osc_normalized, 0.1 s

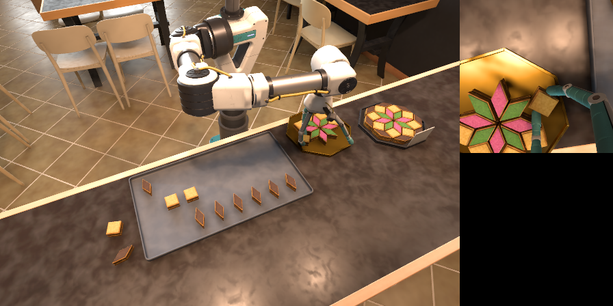R 486 57 27, 0 -1 -100, -69 -73 0, 113, tips 0 -138 177, 22 12 202, -22 12 202. Base. Camera 950 -452 721, -59 26 -77, 44 90 -4

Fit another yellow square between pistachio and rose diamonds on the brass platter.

[0.000, 0.000, 0.000, 0.000, 0.000, 0.000, -0.12, 0.000, 0.000, 0.000, 0.000, 0.000, 0.000, 0.000, 0.000, 0.000, 0.000, 0.000, 0.000]
